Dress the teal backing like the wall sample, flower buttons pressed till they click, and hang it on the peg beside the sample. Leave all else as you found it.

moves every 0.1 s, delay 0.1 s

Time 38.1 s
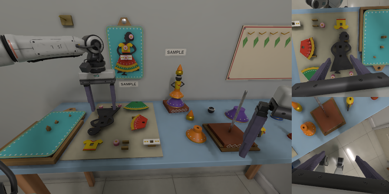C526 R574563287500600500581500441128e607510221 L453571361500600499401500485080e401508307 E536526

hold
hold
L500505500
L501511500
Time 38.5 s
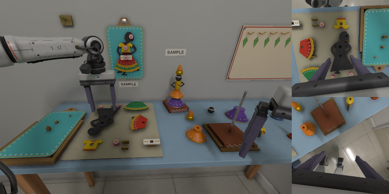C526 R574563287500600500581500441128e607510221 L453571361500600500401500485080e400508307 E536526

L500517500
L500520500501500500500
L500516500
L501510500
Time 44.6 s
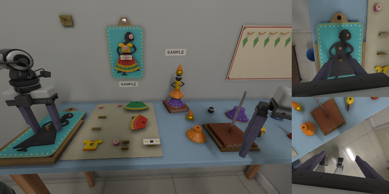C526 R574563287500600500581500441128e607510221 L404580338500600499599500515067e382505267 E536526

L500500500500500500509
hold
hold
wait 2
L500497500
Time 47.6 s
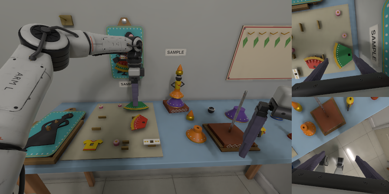C526 R574563287500600500581500441128e607510221 L488571384500600500496500600101e441504324 E536526

hold
hold
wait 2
L500504502
L500508504
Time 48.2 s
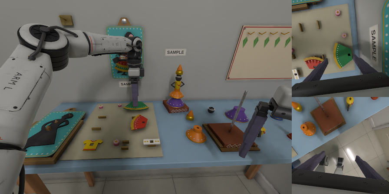C526 R574563287500600500581500441128e607510221 L487571384500600500497500600104e441504324 E536526

L500513506
L500516507
L500515505
L500512502
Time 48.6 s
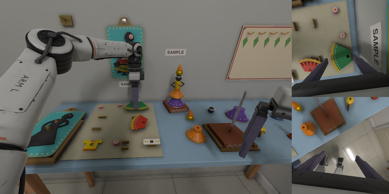C526 R574563287500600500581500441128e607510221 L487577386500600500497500600104e442506326 E536526

L500510500
L500508500
L500504500
hold
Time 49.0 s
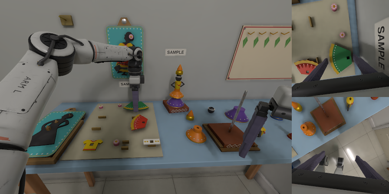C526 R574563287500600500581500441128e607510221 L487581387500600500497500600104e442508326 E536526

hold
L500500500499500500483
hold
hold
hold
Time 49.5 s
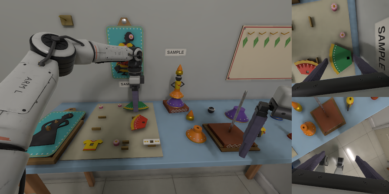C526 R574563287500600500581500441128e607510221 L487581386500600500497500600104e442508327 E536526

hold
hold
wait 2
L500494499
L499485497
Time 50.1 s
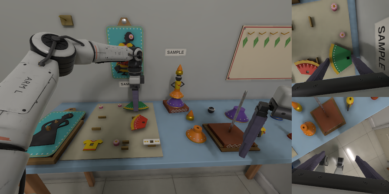C526 R574563287500600500581500441128e607510221 L487581386500600500497500600091e442508327 E536526

L498473494
L495466490
L483470483e477487488
L469479476e460490485
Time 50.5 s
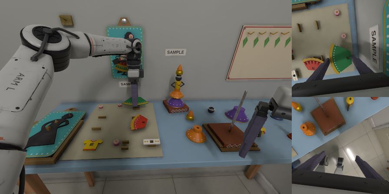C526 R574563287500600500581500441128e607510221 L487572385500600500497500600091e441504324 E536526

L459490473e449495482
L456497471e447501481
L455500470499499501500e448508480
L454501470e449515479
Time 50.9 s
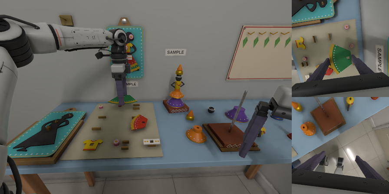C526 R574563287500600500581500441128e607510221 L471565373501600500497500600091e420501317 E536526

L454501470499500501500e451522479
L454501470e454530480
L455500471e459539483
L457500472e465549487
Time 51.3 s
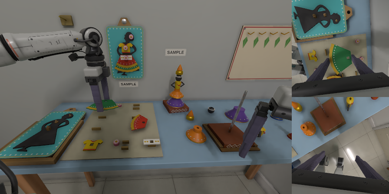C526 R574563287500600500581500441128e607510221 L451565360501600501496499600091e398511307 E536526

L467501478e478545494
L478501485e489529497
L482500489e491509491
L483500490e490500486
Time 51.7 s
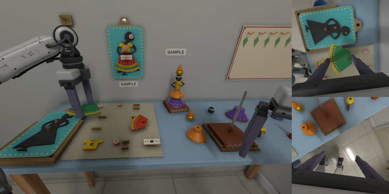C526 R574563287500600500581500441128e607510221 L437565351501600500496500600091e387530304 E536526

L484500490e490497484
L483500489e488489477
L473500482e484472457
L461500474e484461437
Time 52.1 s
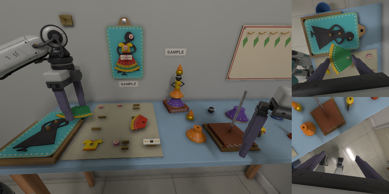C526 R574563287500600500581500441128e607510221 L431565347500600500496500600091e383528297 E536526

L455500470e490461430
L455501471e495473437
L463509476
L473517482
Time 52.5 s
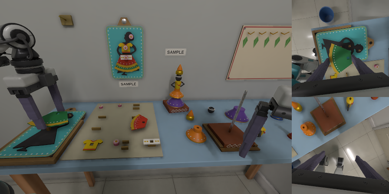C526 R574563287500600500581500441128e607510221 L414565336500600500496500600091e378513269 E536526

L485519491500500501500
L495516497
L499509499
L500503500
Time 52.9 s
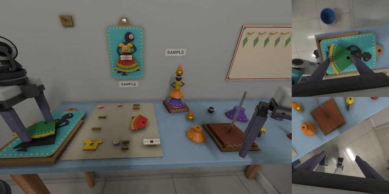C526 R574563287500600500581500441128e607510221 L405573330500600500496500600091e376515260 E536526

L500500500
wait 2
L500502500
L500504500500500499500
L501505500500501498500
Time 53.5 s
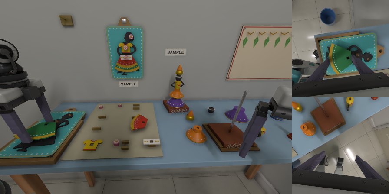C526 R574563287500600500581500441128e607510221 L404573330500600500496500600091e376515260 E536526

L501505500
L500506501
L500506501
L500505500
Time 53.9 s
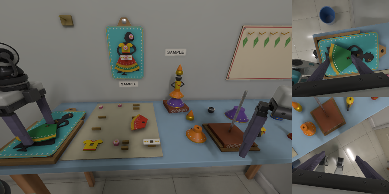C526 R574563287500600500581500441128e607510221 L405576330501600500497500600091e376516260 E536526

L500505499
L500505500
L500505500
L500503500
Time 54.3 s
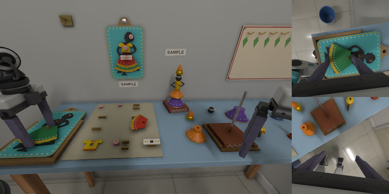C526 R574563287500600500581500441128e607510221 L405578330501600500497500600091e376516260 E536526

hold
L500501500
hold
L500501500500500500510
L500501500500500500509
hold
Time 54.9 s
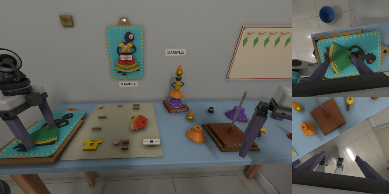C526 R574563287500600500581500441128e606510221 L405579330501600500497500600091e376516260 E536526

hold
L500500500
L500495500
L500487500
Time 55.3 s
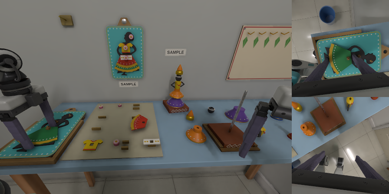C526 R574563287500600500581500441128e607510221 L405579330501600500497500600100e376516260 E536526

L502475500500502500500
L508467499500507500489e501498505
L522472495500521500500e500502512
L536483492500535500490e500502514
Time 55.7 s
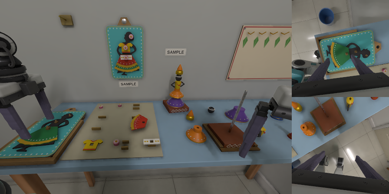C526 R574563287500600500581500441128e606510221 L406569330501600500502500600089e376515261 E536526

L544493491501542500500e504493514
L547498490500544500491e505493518
L547500489500545500500e506494522
L547501490500545500490e506497527
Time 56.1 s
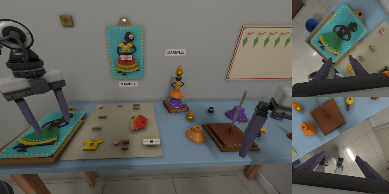C526 R574563287500600500581500441128e606510221 L426564325500600500563500577070e378513268 E536526

L547501490500544500500e507503536
L546503490499543499495e511499535
L539511492499537499500e511498529
L531520493500528499500
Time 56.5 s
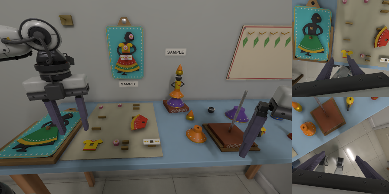C526 R574563287500600500581500441128e606510221 L446566321499600500597501523055e381512282 E536526

L519522496500517499500
L507517499
L501509500500501499500
hold
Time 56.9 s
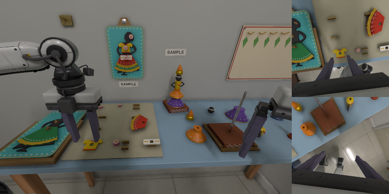C526 R574563287500600500581500441128e607510221 L452574319499600500600501502055e384514290 E536526

hold
L501505500
L501512501
L500518501
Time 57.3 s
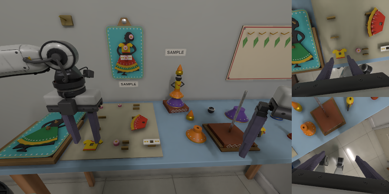C526 R574563287500600500581500441128e607510221 L452576319500600500600500502055e383515290 E536526

L500520501
L500516501
L500511500
L500505500
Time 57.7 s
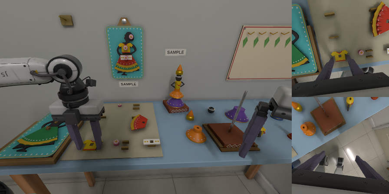C526 R574563287500600500581500441128e607510221 L452583320500600500600500502055e383517290 E536526

hold
L500500500500500500483
hold
hold
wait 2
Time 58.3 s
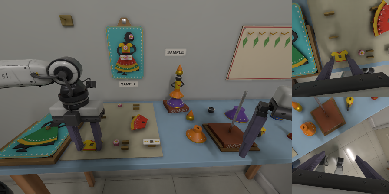C526 R574563287500600500581500441128e607510221 L452584319500600500600500502050e383517290 E536526

hold
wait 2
L500494500
L500486500
L500474500
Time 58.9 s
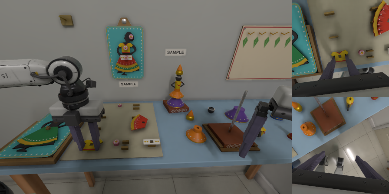C526 R574563287500600500581500441128e607510221 L452583319500600500600500502041e383517290 E536526

L498465501
L489464506500500500500
L477470513
L465483519e493495477
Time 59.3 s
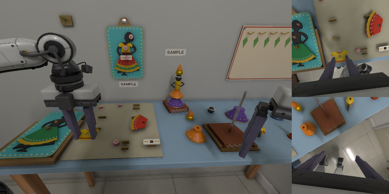C526 R574563287500600500581500441128e606510221 L450569321500600500600500502041e383514288 E536526

L456494523e492496474
L453499525501499501500e493500478
L453501526e497493480
L452501526e500491485
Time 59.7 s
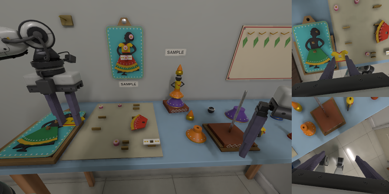C526 R574563287500600500581500441128e607510221 L433564330501600500600499502041e380514279 E536526

L452501526e499498493
L454504526501499501500
L459508523
L470516517
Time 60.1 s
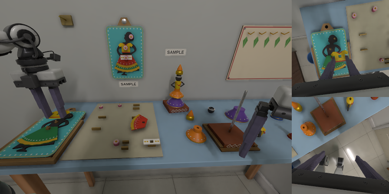C526 R574563287500600500581500441128e607510221 L413565341501600500600499503041e379513275 E536526

L482522511
L492521505
L498516501
L500509500
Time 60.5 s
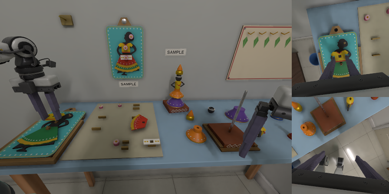C526 R574563287500600500581500441128e607510221 L404572346501600500600499504041e378515276 E536526

hold
hold
hold
L500501500
L500503500
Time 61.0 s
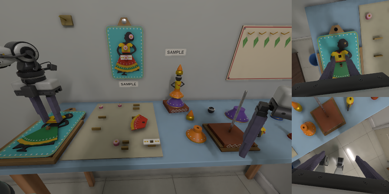C526 R574563287500600500581500441128e607510221 L404575346500600501600500504041e378515275 E536526

L500504500500500501500
L500504500
L500505500500501501500
L500505500
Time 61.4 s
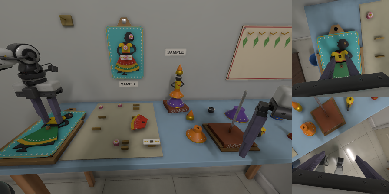C526 R574563287500600500581500441128e606510221 L404577346499600501600501504041e378515275 E536526

L500505500
L500504500
L500503500
hold
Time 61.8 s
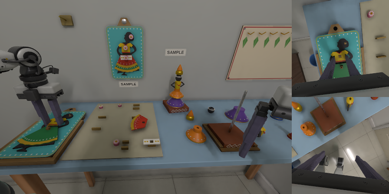C526 R574563287500600500581500441128e607510221 L404579346499600501600501503042e378516275 E536526

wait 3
L500501500
L499501499500499500500
hold
hold
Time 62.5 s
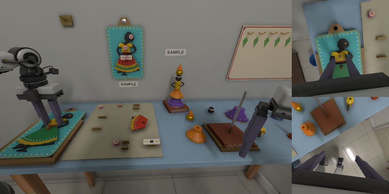C526 R574563287500600500581500441128e606510221 L404579346499600501600501504042e378516275 E536526

L500502500499500500500
hold
hold
L500501500
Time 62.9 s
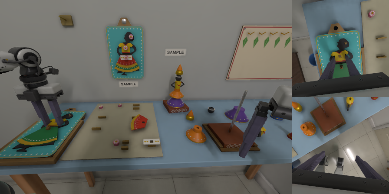C526 R574563287500600500581500441128e607510221 L404579346500600500600500504041e378516275 E536526

L500500500500500500510
L500500500500500500509
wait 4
L500499500
L500494500
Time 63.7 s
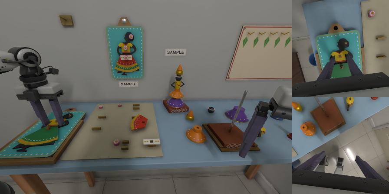C526 R574563287500600500581500441128e607510221 L404579346500600500600500504050e378516275 E536526

L500487500
L503475500
L509467500500501500504
L524473501500503500500
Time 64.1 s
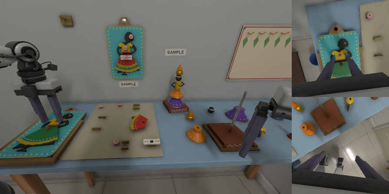C526 R574563287500600500581500441128e607510221 L404573346500600500600500504050e379515276 E536526

L540484502500504500507e510489516
L549494503500504500500e513487520
L552498503500504500504
L553500503500504499500
